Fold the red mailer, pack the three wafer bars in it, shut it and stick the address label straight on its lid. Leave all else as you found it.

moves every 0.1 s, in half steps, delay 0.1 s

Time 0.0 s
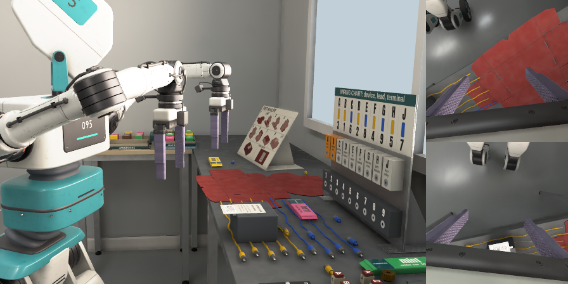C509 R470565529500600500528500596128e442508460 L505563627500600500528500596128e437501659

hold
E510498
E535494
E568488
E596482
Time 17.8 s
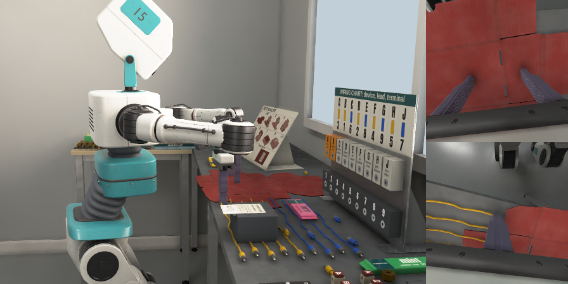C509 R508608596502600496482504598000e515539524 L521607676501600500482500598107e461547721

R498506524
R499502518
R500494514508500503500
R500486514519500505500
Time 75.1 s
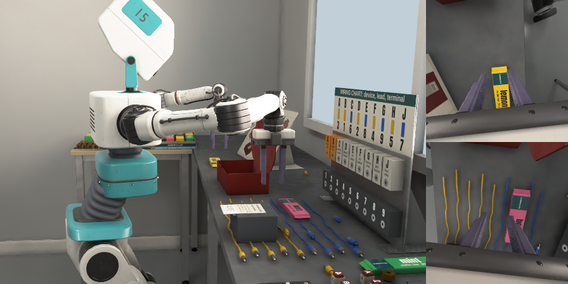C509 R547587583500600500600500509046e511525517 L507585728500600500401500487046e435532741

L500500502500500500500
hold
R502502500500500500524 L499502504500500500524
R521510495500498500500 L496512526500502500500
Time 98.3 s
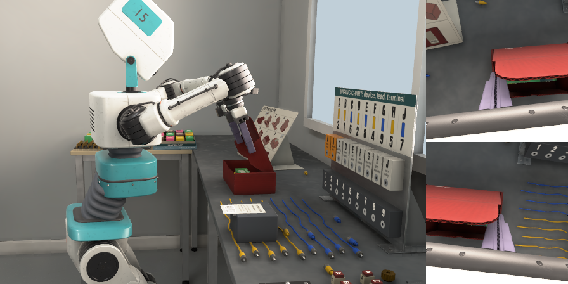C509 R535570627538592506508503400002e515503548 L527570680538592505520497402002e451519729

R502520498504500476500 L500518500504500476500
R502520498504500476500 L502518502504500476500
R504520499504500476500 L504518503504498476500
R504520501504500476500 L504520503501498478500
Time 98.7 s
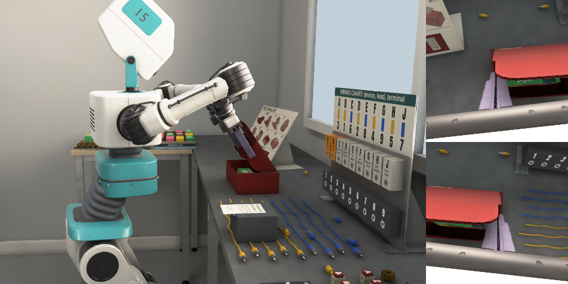C509 R535574627554584508509504400002e514502549 L528574679554584507519496402002e446521733

R504518501503502478500 L504518501501498478500
R502512500502502486500
L500502500501500496500
hold
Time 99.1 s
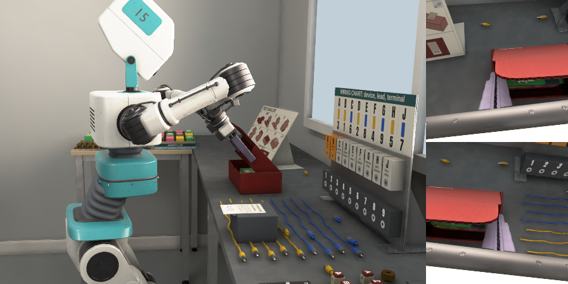C509 R536577627564576509509505401002e515503552 L528577680564576509519495402002e443525736

hold
R500502498500500500512
L500500500
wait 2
R494496501500500498528
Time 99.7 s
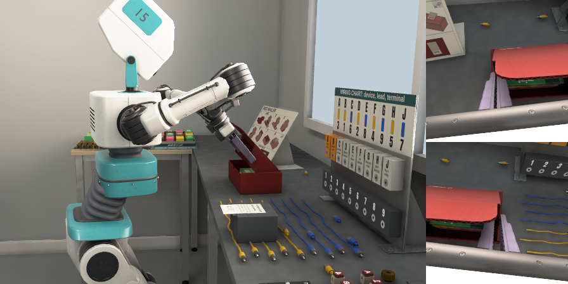C509 R536577627564576509509504401014e515503552 L528577680564576509519495402002e443525736

R454476495498498500500
R419460486499496504500e478458499
R443464465515500523494e475476423
R482474449534508544500
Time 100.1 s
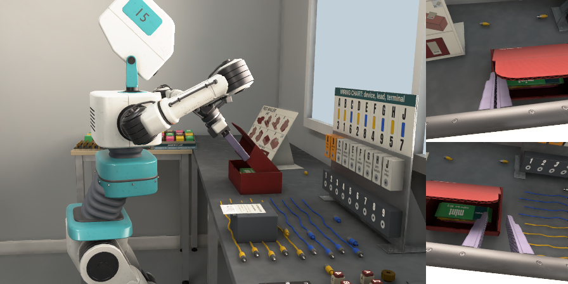C509 R526573625563577510511504401042e513499553 L528577680564576509519495402002e443525736

R503478444546512556491
R499472451555514563500
R493458469565516567505
R486442502577518563500
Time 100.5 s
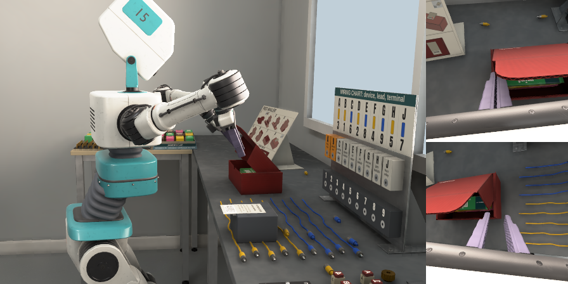C509 R524567614532589533495537407033e506511517 L528577680564576509519495402002e443525736

R482432536585520556509
R480428554587522552500
R480428562587520550500
R482440576577516550500e486530486
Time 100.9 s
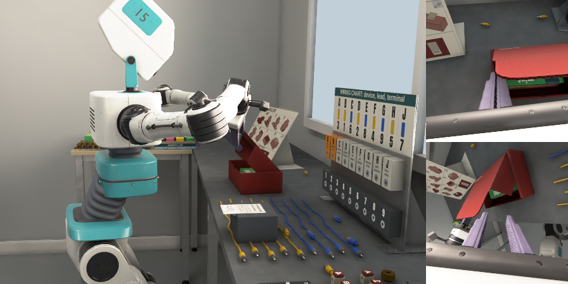C509 R520553619505561579458573446042e493528497 L528577680564576509519495402002e443525736

R484456593567512551500
R495478588549508538494
R507506570524504518500
R513522559507502505488
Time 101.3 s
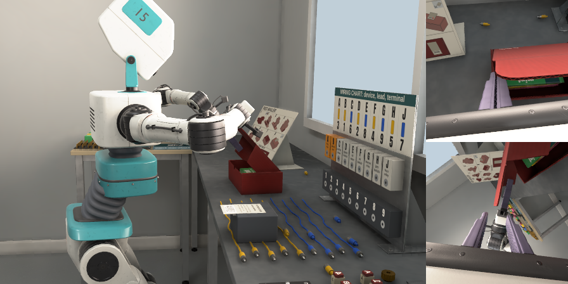C509 R518543637500517599429569489042e496534498 L528577680564576509519496402002e443525736

R514526557
R510522542498500500460 L500500500500500500512
R505512519498500500470
R501502504
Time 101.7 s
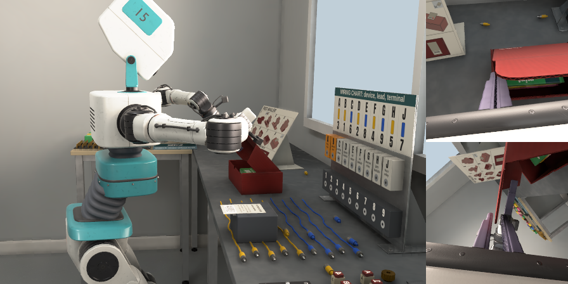C509 R521548648501514599427568491009e505535508 L528577680564576509519496402002e443525736

hold
hold
hold
R500500500502500500500 L476488496500502498528
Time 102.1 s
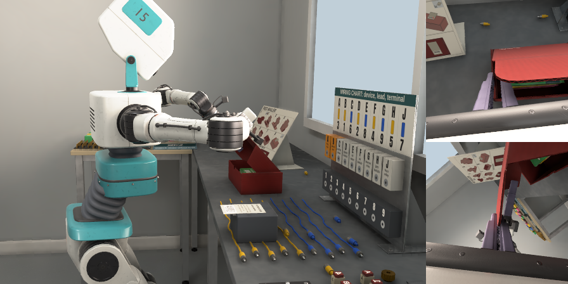C509 R521548649501515599427568490002e506535509 L528577680564576509519496402014e443525736

L431466491502504498500
L423458514495510507500
L457464556475520518494
L500472577458528520503
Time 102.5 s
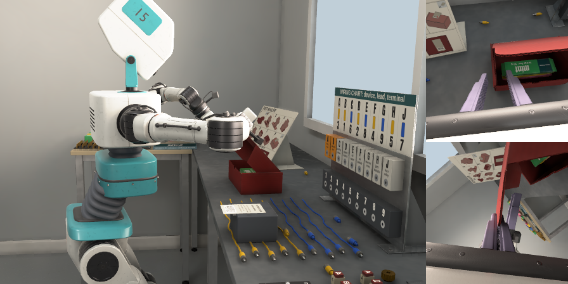C509 R521548649501514599428568490002e506535509 L517571680563577506515495401042e435523740

L531476572453532515500
L561488550453532503530
L591504524455532491500
L601514512458530483536
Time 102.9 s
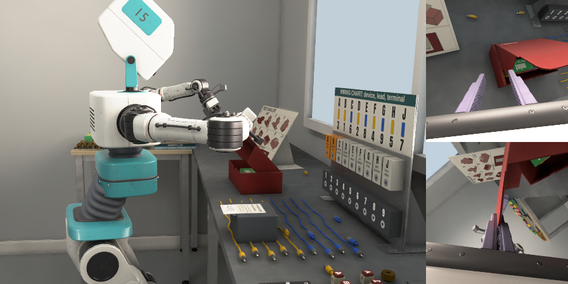C509 R521548649501515599428568490002e506535508 L523566694552578466495463407063e420530746

L600516505462526484500
L590514504466524485533
L573510499472520488500
L557508497477516490500
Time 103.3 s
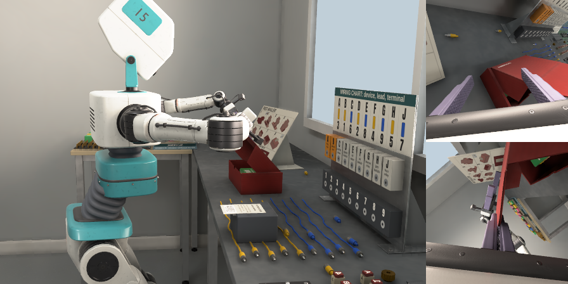C509 R521548649501515599428568490002e506535509 L544569697549557435472440425120e436542740

L551506496481514491500
L545506483481514491500
L531504442489518494500
L517504403498522500500
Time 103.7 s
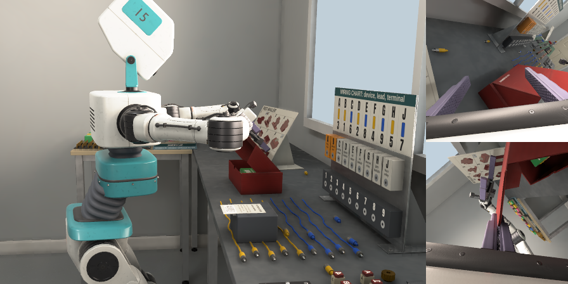C509 R521548649501515599428568490002e506535509 L555570695544542421459431441126e453547729

L508502386502522500500
L501504389502520500500
L495512400500518500500
L488524417500514502500
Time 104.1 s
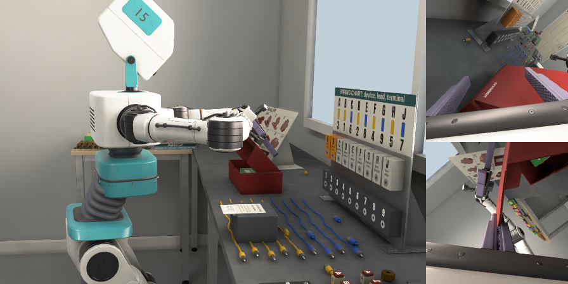C509 R521548649501515599428568490002e506535508 L557571672530541414449430449126e462547719

L479538450500508502500e491518505
L477542480
L484526498
L494508499
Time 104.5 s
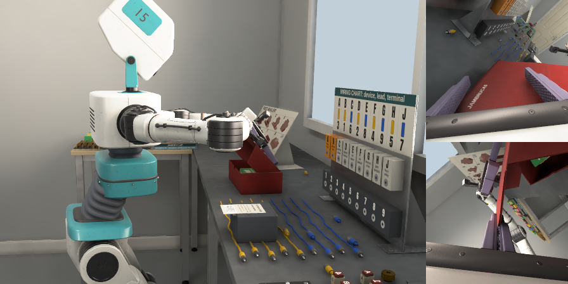C509 R521548649501515599428568490002e506535509 L553578660524541412446430453126e462551719

hold
L500502500
hold
R502500502 L499502504500500500500 B500500499
R503500505 L501502506 B499500497
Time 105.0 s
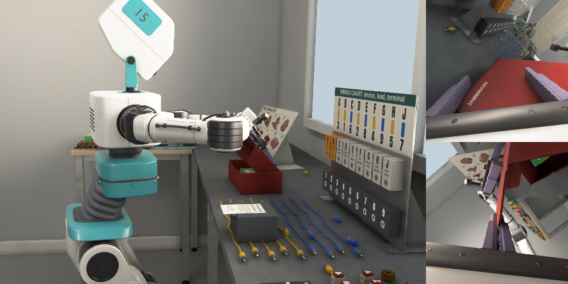C509 R521548649500515599428568490002e506535509 L553579660524541412447430453126e461552719

R503500507502500500500 L503502507 B498500494
R505500507502500500500 L503500507500500500500 B497500492
R507500507502500500500 L503500510500498500500 B496500490
R507502511500498500500 L504500517 B496500488
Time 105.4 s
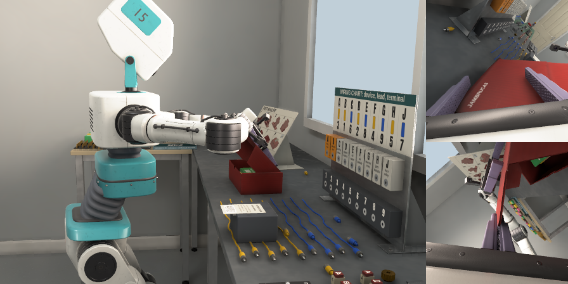C509 R521548648501514599428568491002e505536508 L553579659523540411446429454126e463552718

R506502515500498500500 L503502523502496500500 B495500487
R508502519502498500500 L505500525502494500500 B495500485
R508500523502496500500 L503500530500494498500 B494500483
R508502525500496502500 L503500530500496498500 B493500481
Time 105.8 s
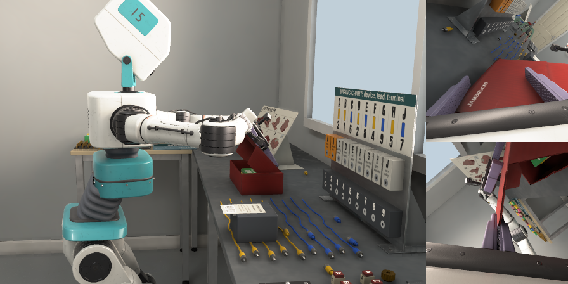C509 R522548647502514599428569492002e501538507 L554579657522541411446429454126e464552717

R508502527500496502500 L503502536500494500500 B493500480
R508500529500496500500 L501500538500494500500 B493500479
R506502532500494500500 L502502542500492500500 B493500479
R507500534502494500500 L502502546502492500500 B492500478
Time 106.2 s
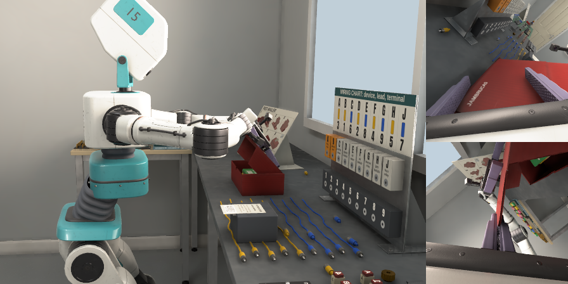C509 R522548645504515599427568493002e497539507 L555579655521540411445429455126e465552715

R507500536502492500500 L503500546502492500500 B492501477
R508500536502494500500 L502500546500492500500 B491501476
R507502538500494500500 L503502548500492500500 B491500476
R505502538500492500500 L502502548500492500500 B492500477
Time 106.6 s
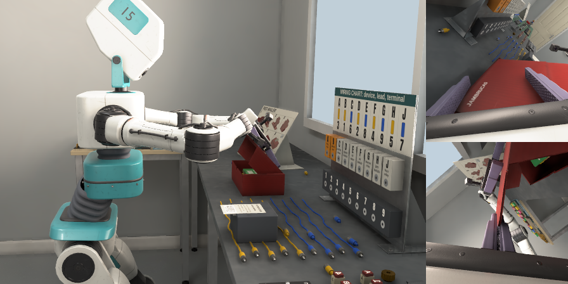C509 R523548644504514599427568493002e491541508 L555579654521540411445429455126e466551715

R506500538502492502500 L501500548500492500500 B492500477
R505500540502492500500 L502500552500492500500 B492500477
R505500540502492500500 L500500550502492500500 B492500478
R504500538500494500500 L501500548502490500500 B493500479
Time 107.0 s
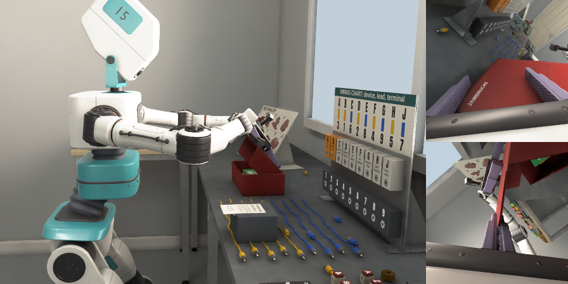C509 R523548644504514599427568493002e486543510 L555579654520540411445429456126e467552714

R505500538500494502500 L500502548500490500500 B493500480
R503500536502492502500 L498502547500492500500 B493500481
R501500534502492500500 L499500543500494498500 B494500482
R502500534502494500500 L499502541500494500500 B494500484
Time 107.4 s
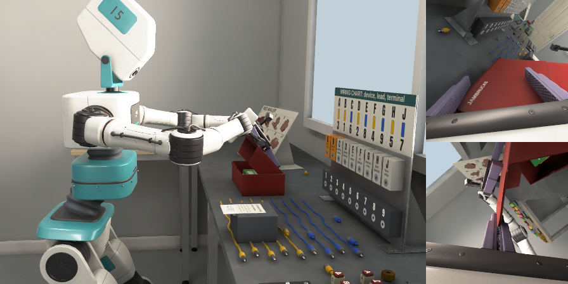C509 R523548644504515599427568493002e481544513 L555579654521541411445429455126e466552715

R502500532502494500500 L499502539500494500500 B495500486
R500502531502494500500 L497500535500494500500 B496500488
R500502529502494502500 L498502531500494500500 B496501489
R499500523502496502500 L498502527500496500500 B497501491
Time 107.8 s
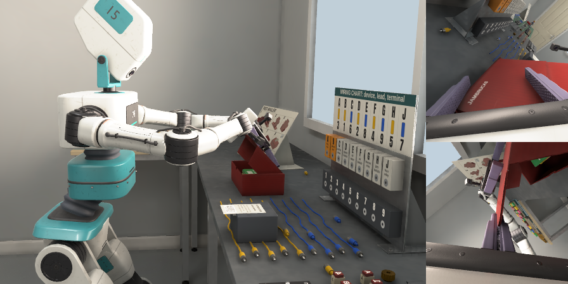C509 R522548645503515599427568492002e478545517 L555579656521540411446429455126e465552716

R498500519502496500500 L497500525502496500500 B498500494
R500500516502496500500 L498500519 B498499496
R499500513 L497500513500498500500
R496500511502498501500 L494500510
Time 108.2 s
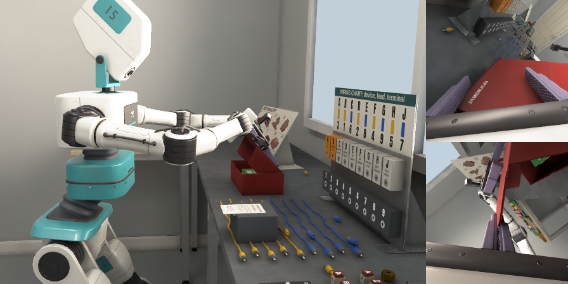C509 R522548647502515599428568492002e476545519 L554579658522541412446429454126e464551717

R498500509502498501500 L496502511500498500500
R499500506
L499502502
R499500502
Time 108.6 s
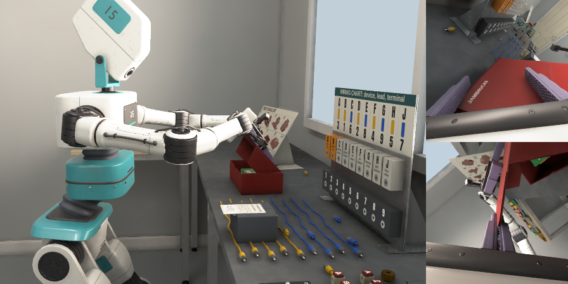C509 R521548648502515599427568491002e477545521 L553579659524541412447429453126e462552719

hold
hold
R492516500505500468500 L500500500500500500500
R484532500509498436500
R483544498511498423500
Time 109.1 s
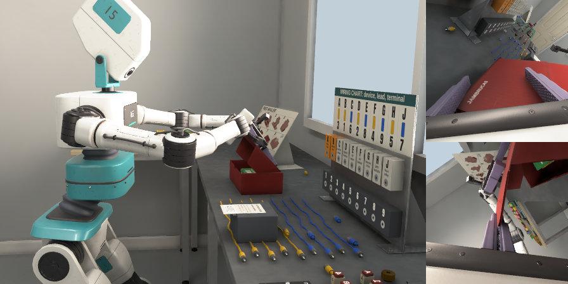C509 R520550648504512599440579492002e476547520 L553579659524541412447429453126e462552719

R487548499510498422500
R494550499510500422500
R500550502510500422500
R509550502510500422500
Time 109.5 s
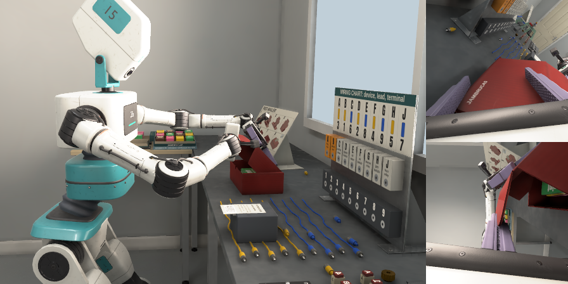C509 R516559648507502600493600499002e470566519 L553579660524541412447430453126e462552719

R515550503510500422500
R521548503508502422500
R526544504508502422500
R532540505508502422500
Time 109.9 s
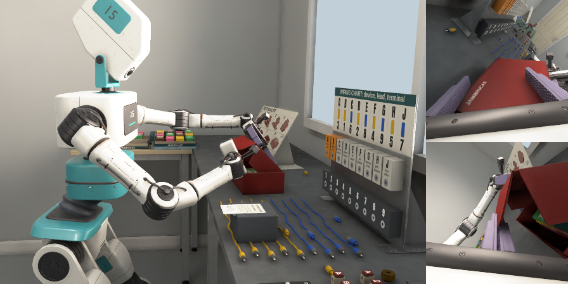C509 R519569648503490599549587507002e462585529 L554579660524541412447429453126e462551719

R534534506508504428519
R526520504505504453500
hold
hold
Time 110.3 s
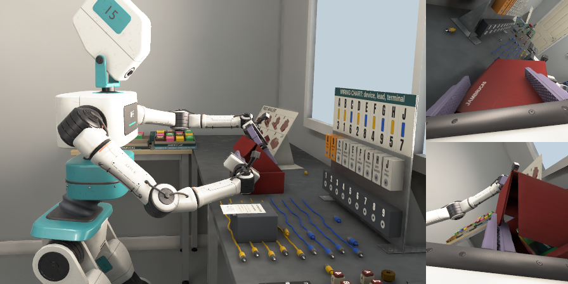C509 R523575649498484599580559512002e461589542 L554579660524540412447429453126e462552719

hold
hold
R504502501498502507500
R507504502495504538500
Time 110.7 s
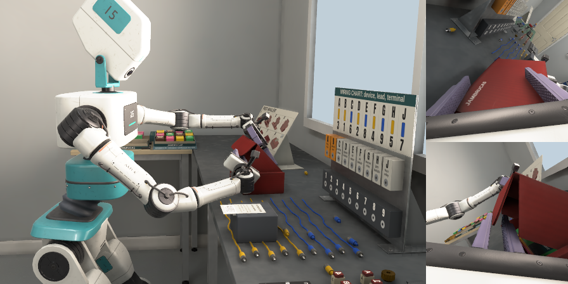C509 R524575649499484599580559511022e461589542 L554579660524540412447429453126e462552719

R509508504492504572500
R510508506492504588500
R508506508493506590500
R504502509493508590500
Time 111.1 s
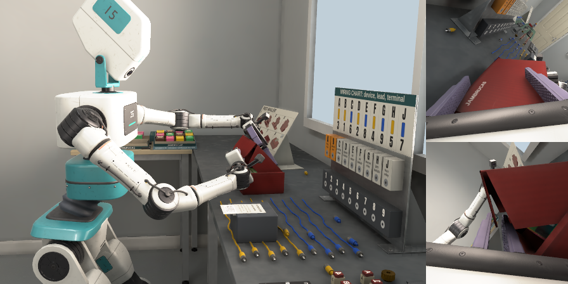C509 R525576650507491599540592505022e462587536 L554579660524540412447429453126e462552719

R502498510490510589500
R500496510488510589500
R500494510488510587500
R496500511487510573500 L498506499502504493500
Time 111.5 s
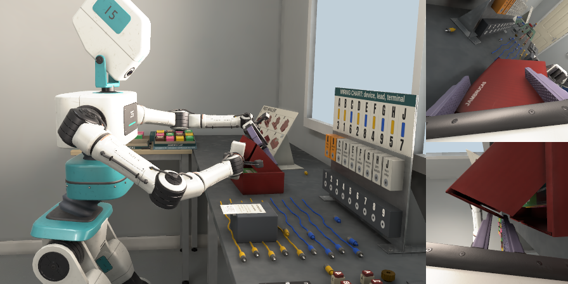C509 R524575652515507599474597497021e468576526 L554579660524540412447429453126e462552719

R496506509489508556500 L495508497503506487500
R493512506489506548500 L493508498505508485500
R492518502490504545500 L491508496505508485500
R492526500492504545500 L491510496505508485500
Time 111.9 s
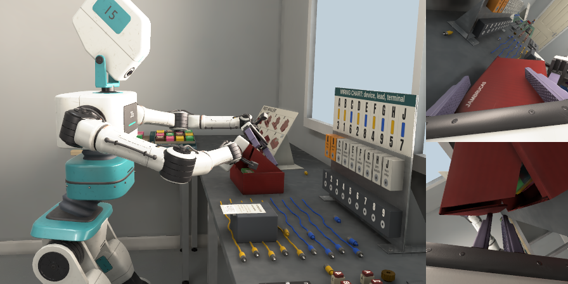C509 R522576654514521597437577492021e475558523 L553580659524540412439435454126e461552720

R494534499494502543500 L491510496505508485500
R496528501494500526500 L493512496505510485500
R500514500496500509500 L492514494506510482500
R498504500 L492514492506510482500
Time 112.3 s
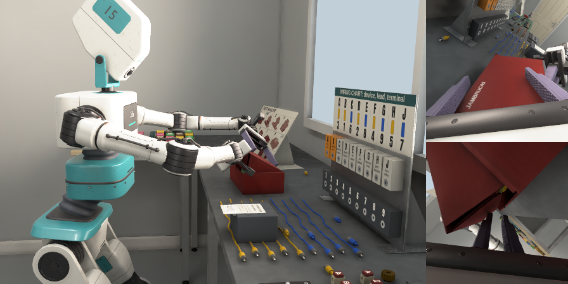C509 R520581653509527596420559490021e477554525 L551581658524540412429446456126e460554721

R490494494500500500500 L491516496506510482496
R472470468 L490520494506510482500
R456452435500500492504 L492520494507510480494
R456462410492490465500 L495514495507510480500
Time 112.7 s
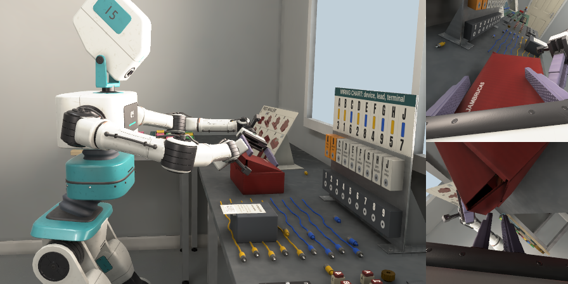C509 R516578648509528596420559490021e476551520 L550584657524540412420457459124e459555721

R471482398483482436508 L495514495506510480500
R482496391478478423500 L497514495506508480500
R488500388479478419504 L497516495506508482496
R492502387478478417500 L499516494506508482500
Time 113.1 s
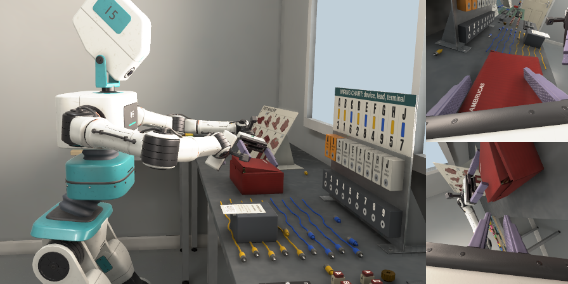C509 R510574626513534593456586474033e466544500 L549586656524540412412471463116e458557722

R492502387476478417504 L499520494506508484500
R492502387476476417500 L500514498504504489500
R492502387476476417504 L502500500501502496500
R492500387478478417500 L505468503
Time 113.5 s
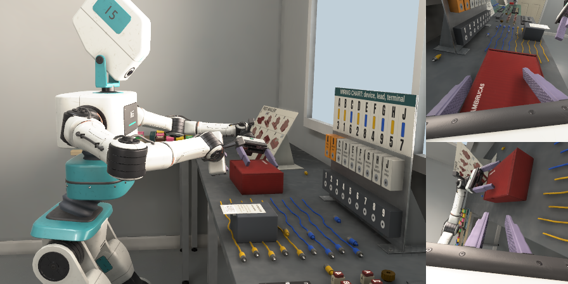C509 R508574601521539590519589457041e450546483 L548588655524540412408480466116e457559721

R492500387476478417504 L508436506504500499475
R491500385471474421500 L502438518518506498500
R489500385466472426504 L495460530536514496460
R491502387462470427500 L493474541546516495460
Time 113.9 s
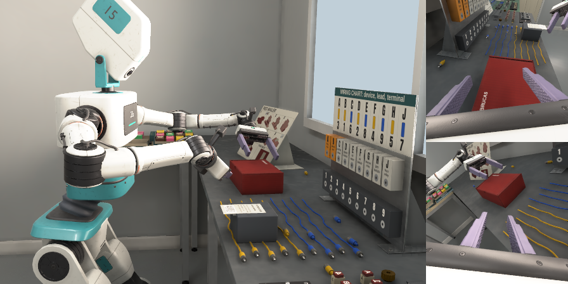C509 R507574576530540587571551452049e429547473 L549578658521548415407484468106e459553721

R492502387462470427504 L488482546550518496460
R491502385462470427500 L489484550550518496460
R491502385460470427504 L490484552550518494460
R492500387460470427500 L490482554552518494460
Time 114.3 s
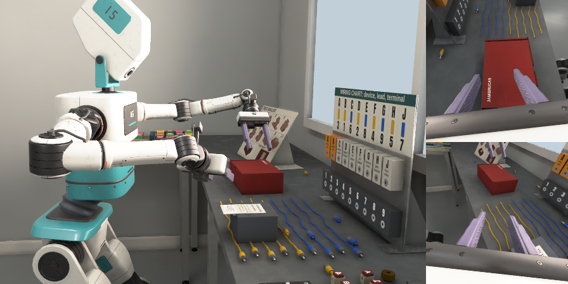C509 R505574551536546581593491464057e413541468 L546574668513576436403498478076e464540719

R492500389460470427504 L492482551548518495460
R492500389460472427500 L495488530530510497460
R492510397463472431500e459482502 L498498511510504500464
R496544431474480451500
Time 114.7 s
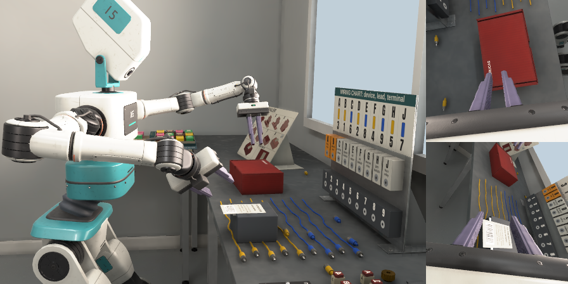C509 R503574526545546576577436493061e400533468 L545570677510590459401506488011e467532716

R502572467486490475500
R504558489491496490500
hold
hold
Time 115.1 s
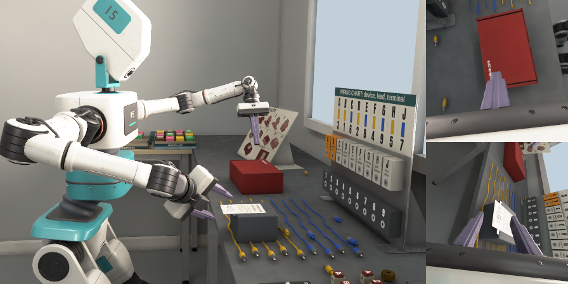C509 R503585519548545575564423506061e399533468 L545571677510590458401505488000e467531715

hold
R510500516
R520500532500498500500
R526500539
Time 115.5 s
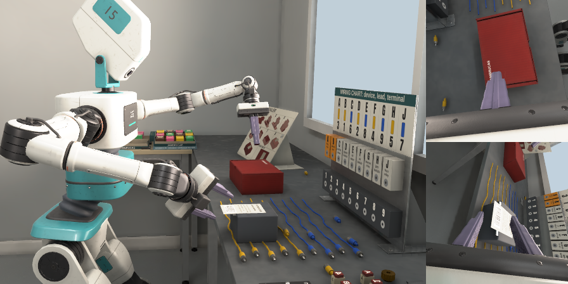C509 R505585521548546575564423506061e399534468 L545571677510590458401505488000e467531715

R523500538
R514498523
hold
hold
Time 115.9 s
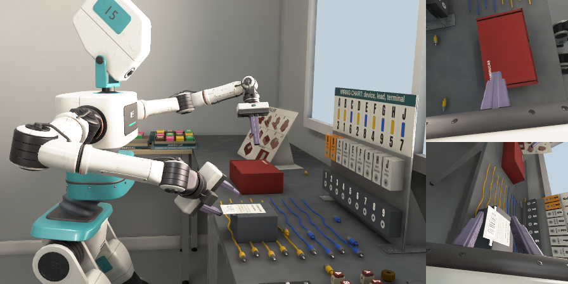C509 R509585528547546575564423507061e404537468 L545571677510590458401505488000e467532715

R500500500500500500460
R500500500500500500460
R500500500500500500460
hold
R500500500500500500460
R502500500500500500464
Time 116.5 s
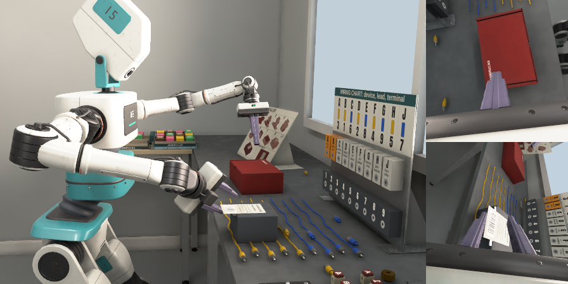C509 R508585528547546575564423507036e404537468 L545571677510590458401505488000e467532715

hold
hold
hold
R506506499500500500500
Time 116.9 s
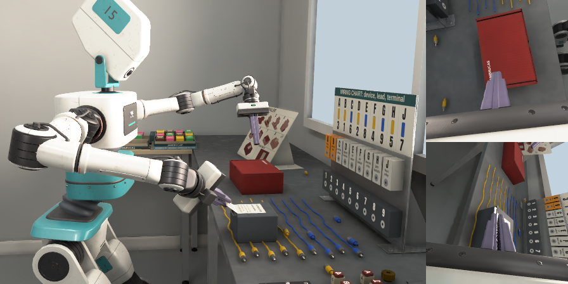C509 R508584528547546576564423506000e404536468 L545570677510590458401505488000e467531715

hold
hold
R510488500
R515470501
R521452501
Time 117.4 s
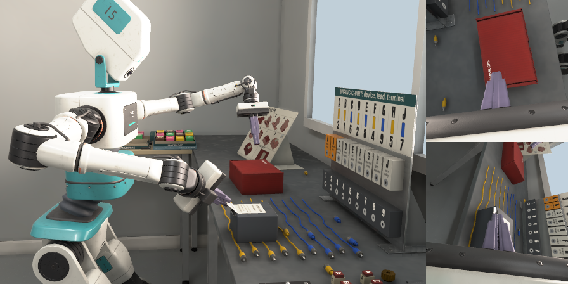C509 R508584527547546576564424507000e404536468 L545571677510590458401505488000e467532715

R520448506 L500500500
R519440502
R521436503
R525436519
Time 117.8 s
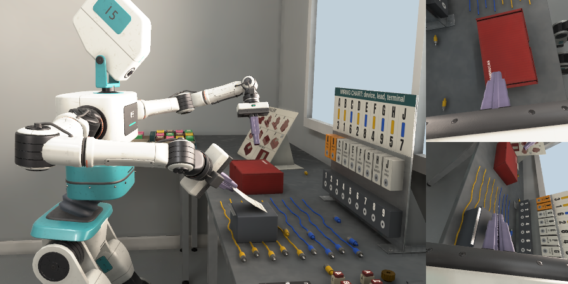C509 R512572528547546576564423507000e406537468 L545571677510590458401505488000e467532715

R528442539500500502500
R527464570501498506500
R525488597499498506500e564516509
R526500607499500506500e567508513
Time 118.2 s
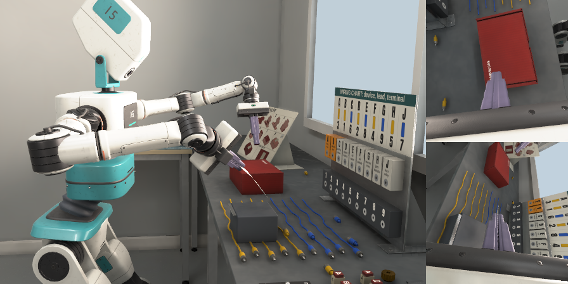C509 R518561537545547576566425507000e415540469 L545571677510590458401505488000e467531715

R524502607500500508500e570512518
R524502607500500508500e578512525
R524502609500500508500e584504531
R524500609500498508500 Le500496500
